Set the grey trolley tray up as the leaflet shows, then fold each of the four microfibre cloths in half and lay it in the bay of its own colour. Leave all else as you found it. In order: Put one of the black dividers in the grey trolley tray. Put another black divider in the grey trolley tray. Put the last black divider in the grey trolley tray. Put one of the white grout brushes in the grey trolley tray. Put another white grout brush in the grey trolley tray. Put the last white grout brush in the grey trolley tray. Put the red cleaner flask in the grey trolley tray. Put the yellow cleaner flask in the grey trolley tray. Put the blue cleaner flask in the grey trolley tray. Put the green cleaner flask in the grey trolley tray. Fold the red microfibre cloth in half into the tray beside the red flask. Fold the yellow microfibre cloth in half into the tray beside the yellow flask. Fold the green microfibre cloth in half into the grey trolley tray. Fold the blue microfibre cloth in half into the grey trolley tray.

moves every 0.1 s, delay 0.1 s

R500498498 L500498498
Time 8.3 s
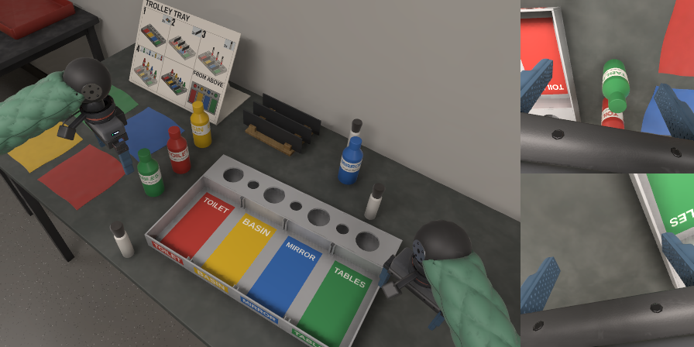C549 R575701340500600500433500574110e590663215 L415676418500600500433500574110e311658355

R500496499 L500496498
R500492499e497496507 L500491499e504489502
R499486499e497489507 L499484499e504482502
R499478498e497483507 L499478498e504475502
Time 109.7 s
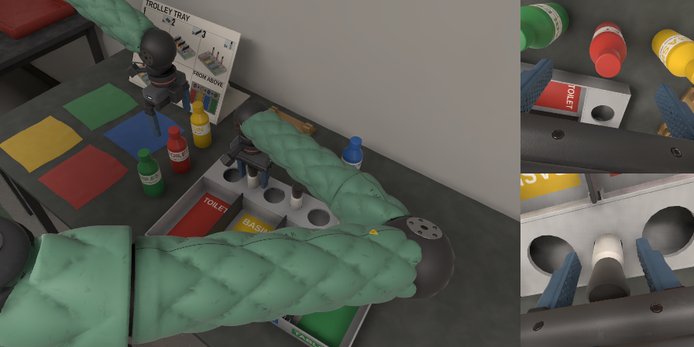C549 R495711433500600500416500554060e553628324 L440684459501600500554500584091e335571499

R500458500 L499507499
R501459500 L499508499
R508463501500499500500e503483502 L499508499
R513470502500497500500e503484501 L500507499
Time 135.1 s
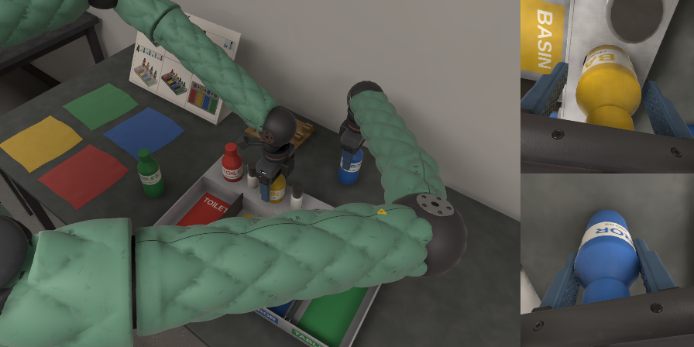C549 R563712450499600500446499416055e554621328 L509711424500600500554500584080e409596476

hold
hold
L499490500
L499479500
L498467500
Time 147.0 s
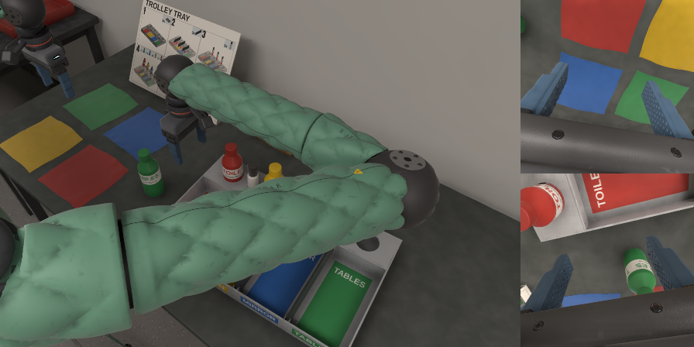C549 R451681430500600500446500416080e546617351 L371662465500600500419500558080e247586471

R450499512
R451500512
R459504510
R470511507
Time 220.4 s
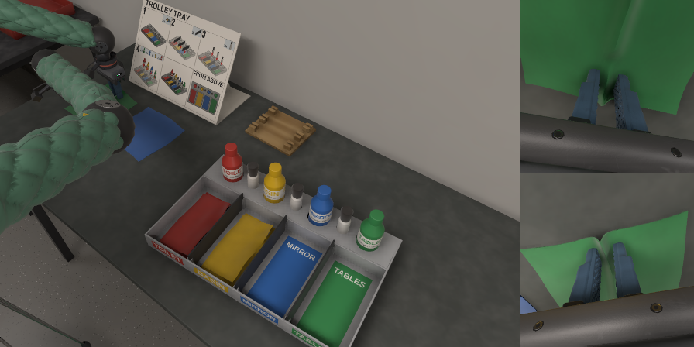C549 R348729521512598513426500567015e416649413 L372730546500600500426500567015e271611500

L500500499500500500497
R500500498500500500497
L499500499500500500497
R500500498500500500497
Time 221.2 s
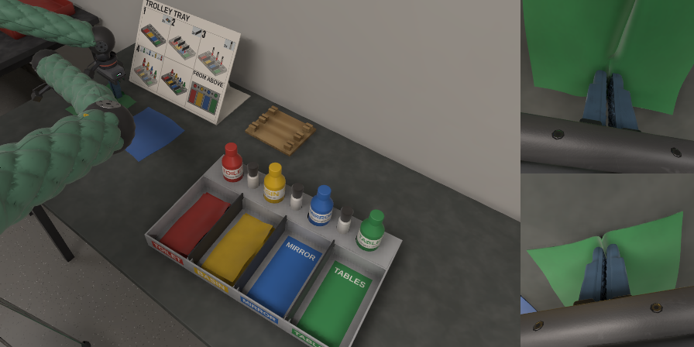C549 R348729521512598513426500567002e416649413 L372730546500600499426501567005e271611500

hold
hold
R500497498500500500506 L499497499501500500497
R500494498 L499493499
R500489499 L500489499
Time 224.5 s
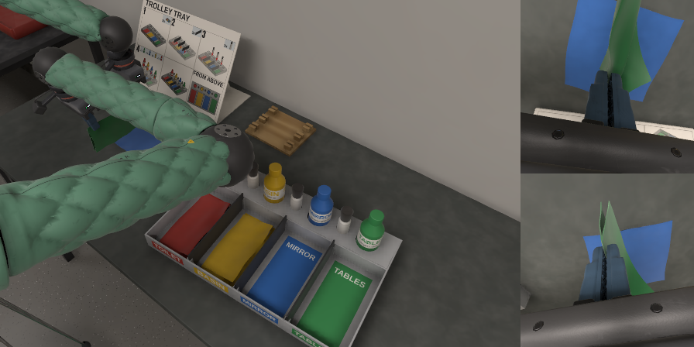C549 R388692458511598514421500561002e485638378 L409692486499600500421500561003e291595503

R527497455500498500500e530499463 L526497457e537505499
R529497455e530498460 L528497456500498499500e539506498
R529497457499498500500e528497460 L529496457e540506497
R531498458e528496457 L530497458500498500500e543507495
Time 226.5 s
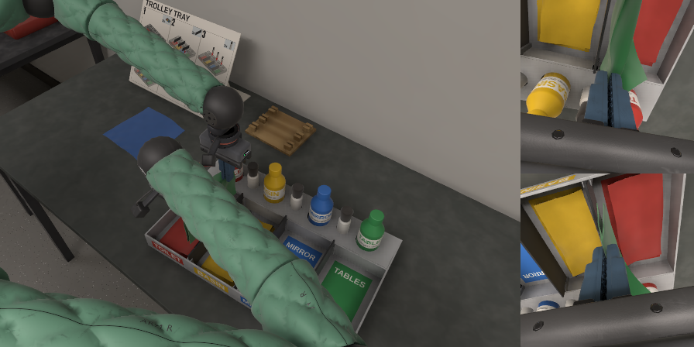C549 R463690385509598515416500554002e521616271 L482690413499600500416499554003e375602475

hold
hold
hold
hold
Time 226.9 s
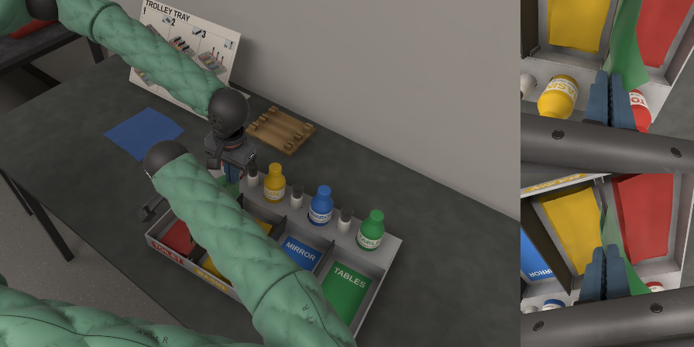C549 R464690384510598515416500554002e520615269 L483690413500600500416500554003e376603474

hold
hold
R498499500
hold
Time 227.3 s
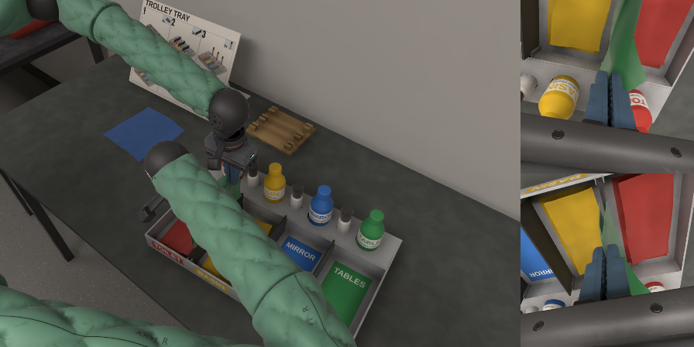C549 R464690384510598515416500554002e520615269 L483690413500600500416500554003e376603474

hold
R498498500
hold
hold
B500499500
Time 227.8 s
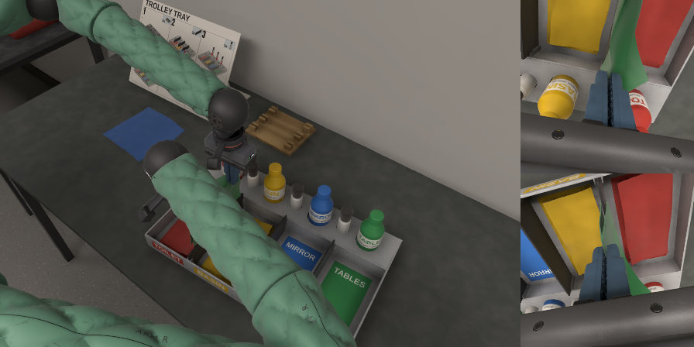C549 R464690384510598515416500554002e520615269 L483690413500600500416500554003e376603474

B500493500
B501485500
B502478500
B503472500
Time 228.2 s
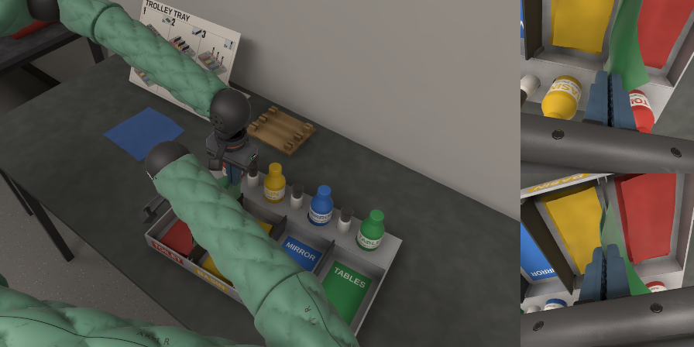C549 R467689382510598515416500554002e525615265 L486690411500600499416500554003e381603470

B503465500
B504460500
B504456500
B504454500
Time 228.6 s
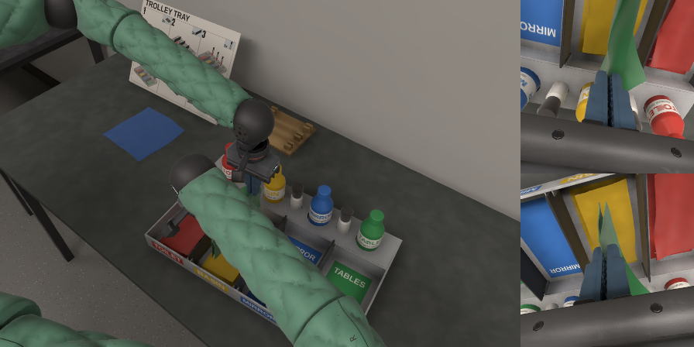C549 R480690373510598515416500554002e539615257 L499690402500600500416500554003e395603462

B504453500
B504454500
B504456499
B504457499
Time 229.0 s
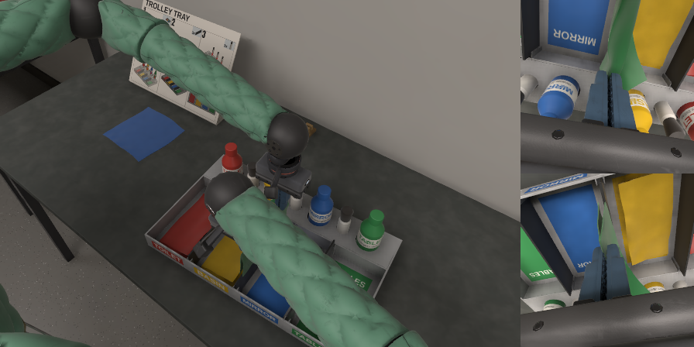C549 R497690363510598515416500554002e555615247 L515690392500600500416500554003e411603452

B504463500
B503469500
L497498501 B502475500
B501482500
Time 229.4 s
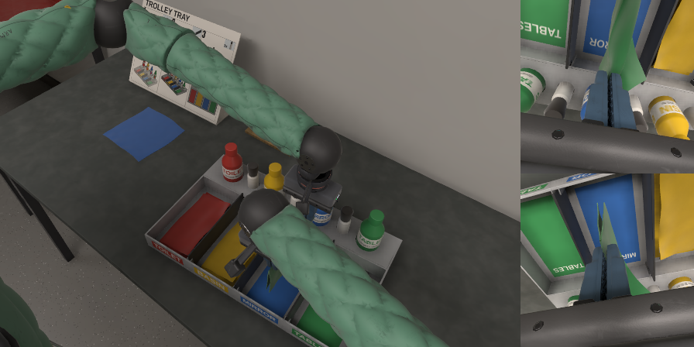C549 R509690355509598515416500554002e567615240 L528691383499600500416500554003e422602445

B501490500
hold
hold
hold
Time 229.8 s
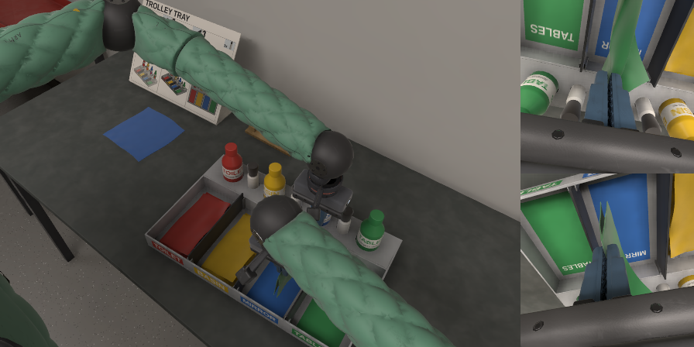C549 R512690353510598515416500554002e569615238 L531690382500600500416500554003e424602443

hold
hold
hold
hold
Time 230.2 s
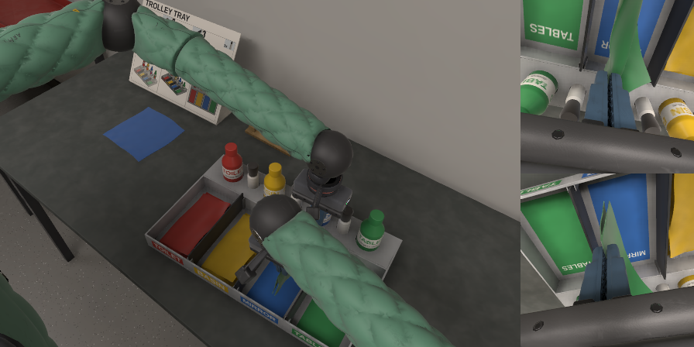C549 R512690353510598515416500554002e569615237 L531690382500600500416500554003e425603443

hold
hold
hold
hold
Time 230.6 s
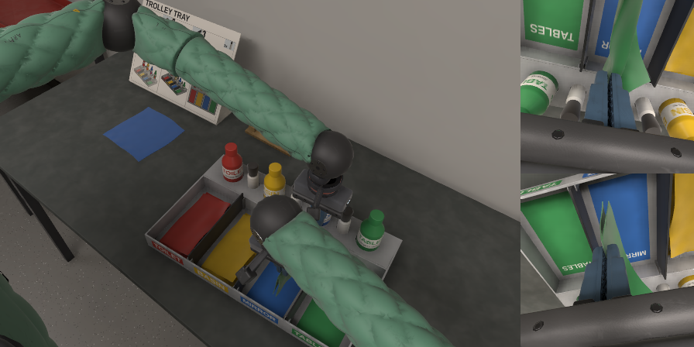C549 R512690353510598515416500554002e569615238 L531690382500600500416500554003e424603443

hold
hold
R501503498 L500503498
R503508497 L502508497
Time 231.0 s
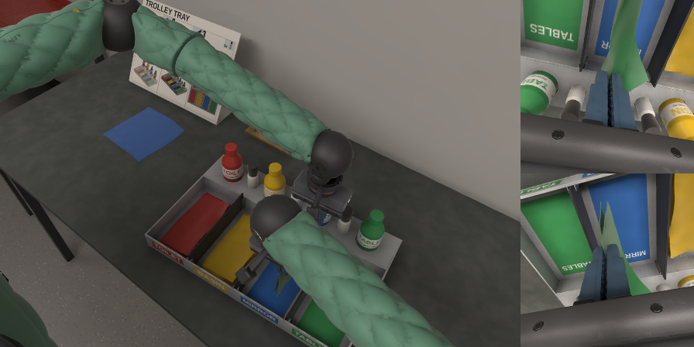C549 R512690353510598515416500554002e569615237 L531690382500600500416500554003e425603443

R505514495 L504514495
R506517494 L506516494
R507518493 L507518494
R507517493 L507518494
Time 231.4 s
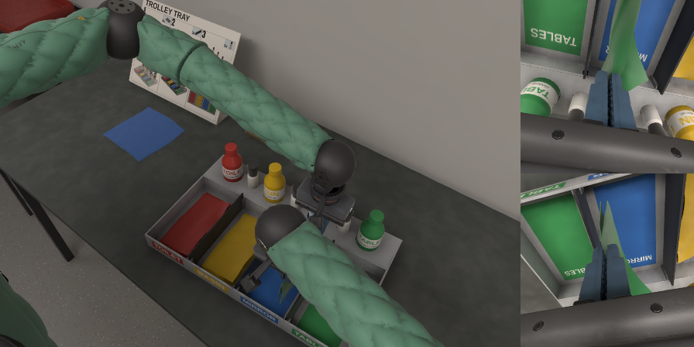C549 R515696351510598515416500554002e568617234 L534697380499600499416500554003e428608440

R507516493 L507517493
R507514494501500500500 L508513493501500500500e516512484
R508512493501500501500 L509511493501500501500e517508483
R509510493501500502500 L509508492501500501500
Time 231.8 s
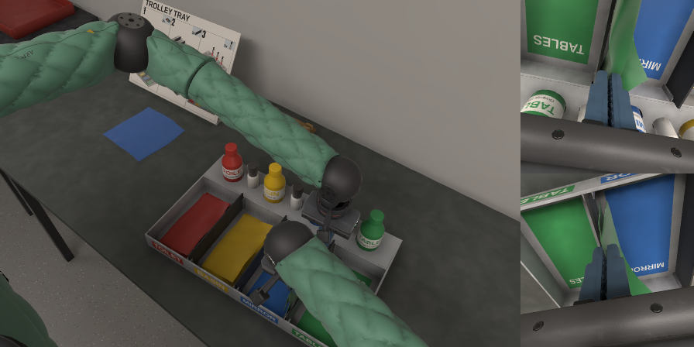C549 R519703348509598515416499554002e566618230 L537704377499600500416499554003e433611435

R509507493501500502500 L508507493501500502500
R509506493501500502500 L509507493501500502500
R509506493501500502500 L509507493502500502500
R510507493502500502500 L509506493
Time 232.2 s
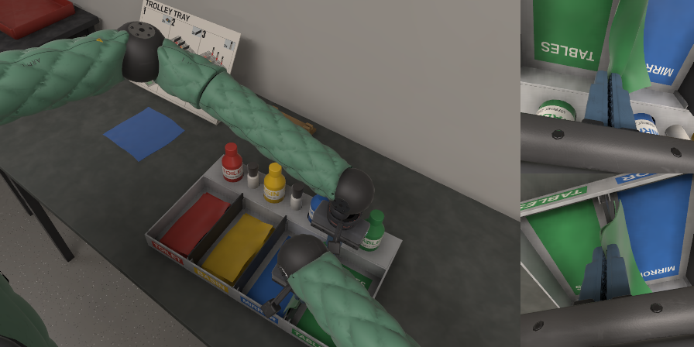C549 R523707345506598517416496554002e565617224 L542708374496600501416496554003e438614429

R509507493 L509506493501500501500
R508507493501500501500e498497494 L508506494501500502500
R508507494501500502500e499495493 L508506493502500502500
R508506495502500502500 L507507495
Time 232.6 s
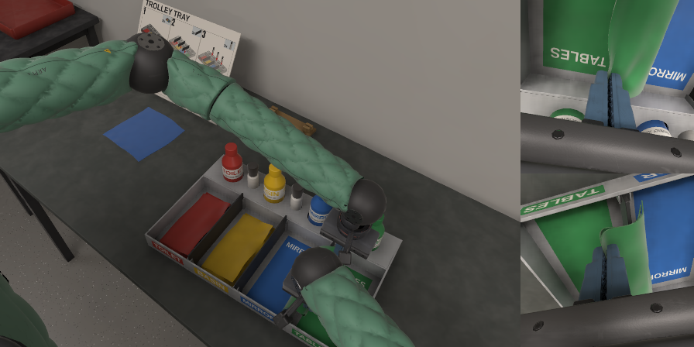C549 R527711342504598519416493554002e564615219 L546711371493600503416492554003e443616423

R507507494501500502500 L507507494502500501500
R506507494501500502500 L506507495502500502500
R506507495501500502500 L507506494501500502500
R506507495502500502500 L506507495501500502500
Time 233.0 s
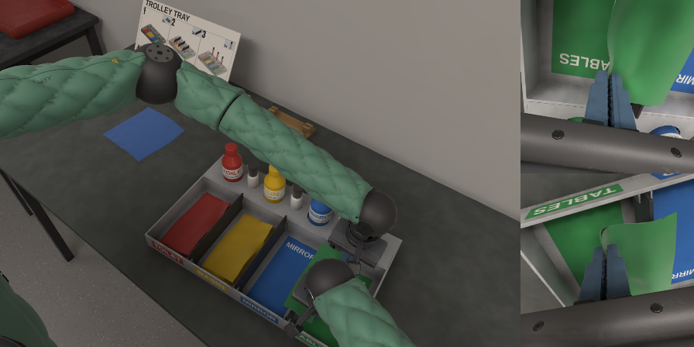C549 R531714340500598521416489554002e563615216 L549715369490599506416489554003e447619418

R506507495502500502500 L506507495502500502500
R507507495 L506507495502500502500
R506506495501500502500 L505506496
R505506496 L505506496501500501500e512508479
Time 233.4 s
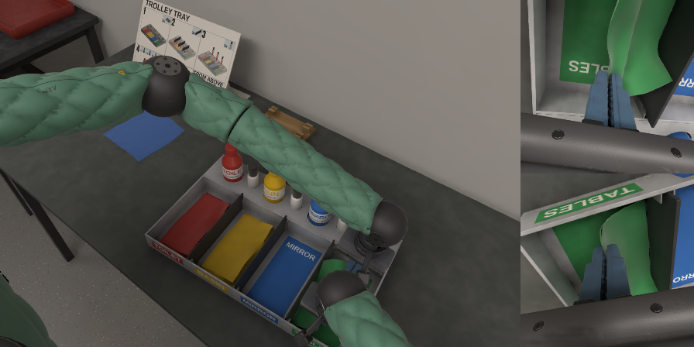C549 R534718338498597523417486554002e562614213 L553719367487599508417485553002e450622412

R503505497 L504505497
R503505497 L504504496
R503505497501500500500 L503505497
R504505497 L503505497
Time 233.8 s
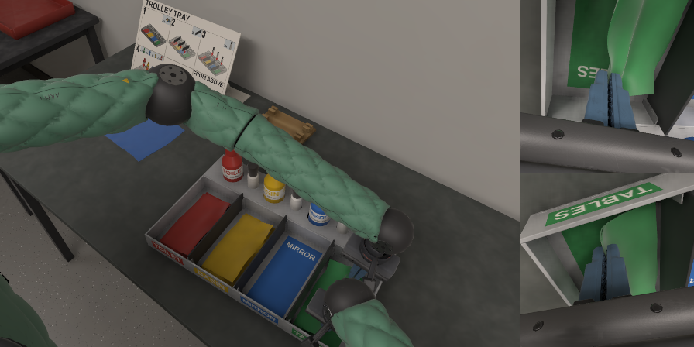C549 R536721337497597523417484553002e561615212 L555722365486599508417484553002e453623408

R503505497 L503505497501500501500
R503505497500500501500 L503505496
R503505496 L503505496
R503505496 L503505497
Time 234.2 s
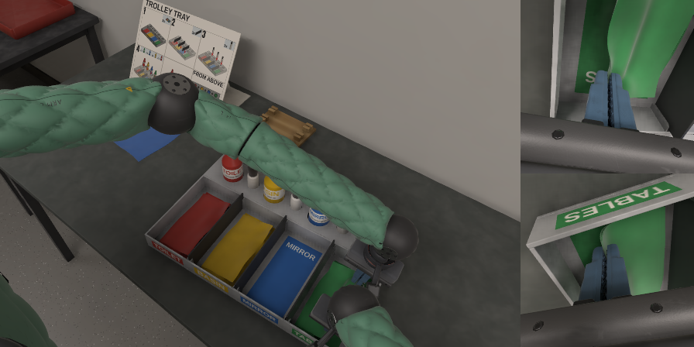C549 R538724335496597524417483553002e561615211 L557724364485598509417483553002e455625404

R502504497 L502504498
R502503498 L501502498
L500500499
hold
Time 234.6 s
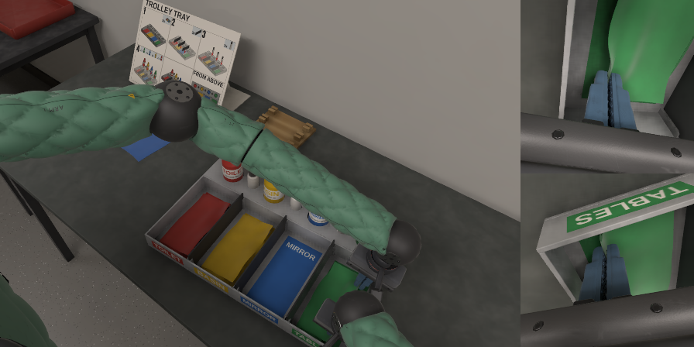C549 R540726334495597524417483553002e561615211 L558726363485598509417483553003e455627402

hold
R498498500500500500520 L498499499500500500520
hold
R499499500
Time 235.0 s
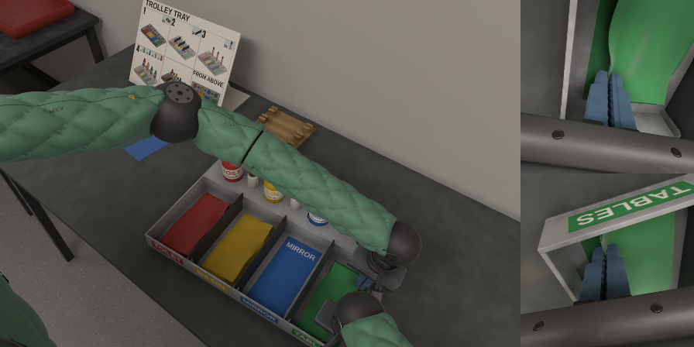C549 R540726334495597524417483553022e561615211 L558727363485598509417483553011e455627402

L499498500
hold
R498498500
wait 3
R499495499 L499495500
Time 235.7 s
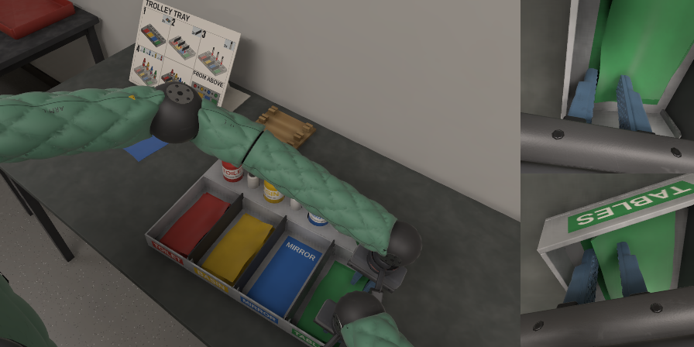C549 R540726334495597524417483553022e561615211 L559727363485598509417483553023e455627402

R500491499 L499491499
R500488499 L500487499
R501485498 L500485498
R501484498 L501484499e506495491
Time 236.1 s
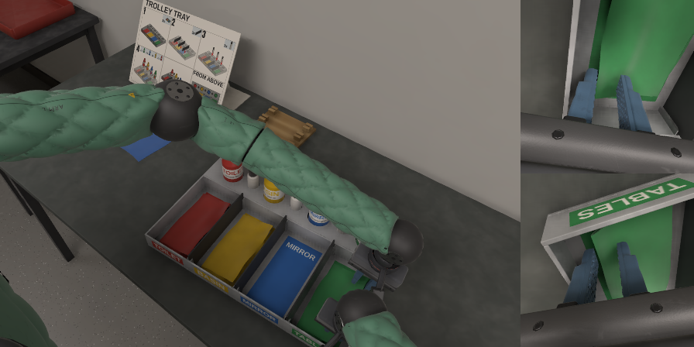C549 R540723334495597524417483553022e560613209 L559723363485598509417483553023e456625402

R501483498 L501483499e507494491
R500480499500500499500 L501480499e505493493
R499476500499500498500 L499477499499500499500
R498470500498500497500 L498470500498500497500
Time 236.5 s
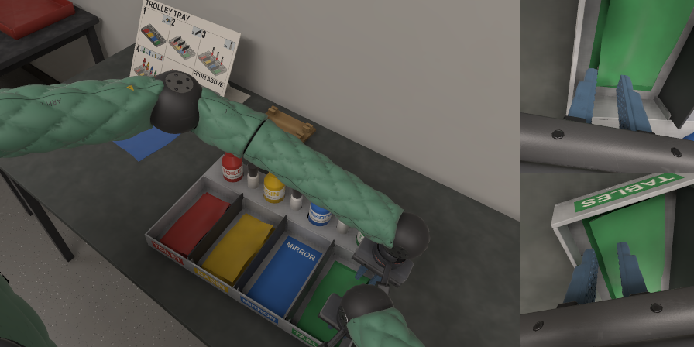C549 R541715333496597524417484553022e559610206 L560716362485599509417483553023e456619404

R497467501498500497500 L497467501497500496500
R493467503498500496500 L494466503497500496500
R488469506497500496500e505495509 L490469505498500497500e494487513
R478478512 L481477511498500498500e489488519
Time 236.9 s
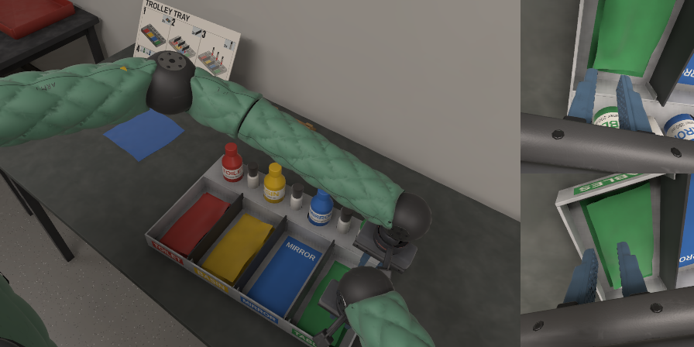C549 R540702334501598521416489554022e560608206 L559703363491599505416489554023e452613413

R469486518499500498500 L472484517499500498500
R461495522499500499500 L463493522499500499500
R456497525499500499500 L458496524
R454499526 L455498526499500500500e469499533
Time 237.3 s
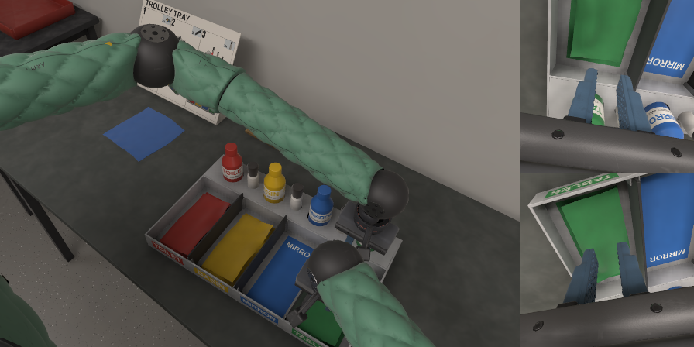C549 R527698342503598519416492554022e564612219 L547698370493600504416492554023e440609428

R453499526499500499500 L454499526499500499500e467497533
R454498526 L454498525e468496530
R455498526 L455498525
R455498526500500499500e505518555 L456498526499500500500
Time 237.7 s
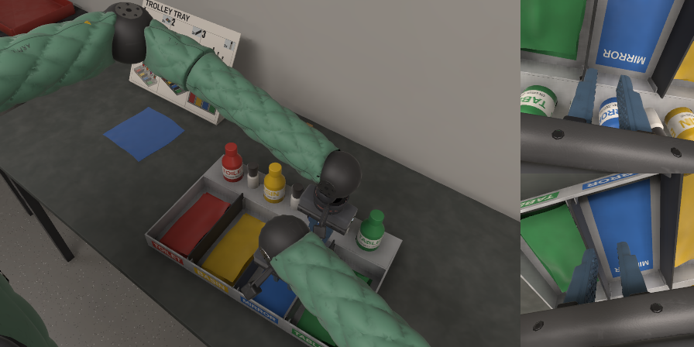C549 R508698353505598518416494554022e568621240 L528698381495600503416494554023e425605443

R454498526e502518559 L455499526
R454498527e499519558 L455499526
R453499526499500499500e496520560 L455498526500500499500
R454499525e493519560 L455498525
